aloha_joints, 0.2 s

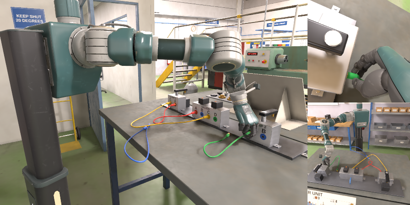R joints 87 54 -114 70 -101 76 -34, 569 -442 55, 26 17 -95, -50 -82 -29, 5, tips 15 40 123, 25 60 125, 8 60 125, -10 43 56, -22 42 51. Torso joints 806. Base. Camera -295 -662 415, 73 63 -26, 65 -76 -2
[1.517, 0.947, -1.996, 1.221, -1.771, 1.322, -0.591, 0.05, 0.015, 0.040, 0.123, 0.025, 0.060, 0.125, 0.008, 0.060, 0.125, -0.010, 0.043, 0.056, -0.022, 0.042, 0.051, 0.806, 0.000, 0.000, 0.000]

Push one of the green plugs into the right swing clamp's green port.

[1.510, 0.924, -1.985, 1.174, -1.762, 1.309, -0.605, 0.00, 0.020, 0.073, 0.105, 0.021, 0.040, 0.117, 0.005, 0.042, 0.116, -0.010, 0.042, 0.056, -0.021, 0.041, 0.051, 0.806, 0.000, 0.000, -0.001]
